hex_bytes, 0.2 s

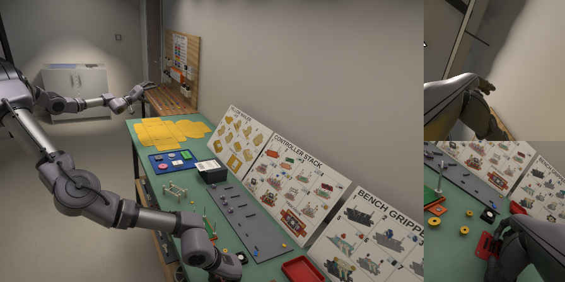R 93 725 502, 1 100 1, 95 -2 33, 18, tips 15 23 108, 23 68 109, 5 44 72, -11 40 63, -27 38 57. L -342 438 1495, 62 23 75, -35 94 0, 96, tips 15 12 123, 26 -105 124, 5 -106 125, -16 -106 122, -40 -102 103. Base. Camera 727, 3 44 90, 100 -7 0

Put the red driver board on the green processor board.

7FF8047F4800800800F8180580F8018008008008008017DD8008007EE7FF8007EB800800800800800800000800800800800800800800800800800800800800800800800800800
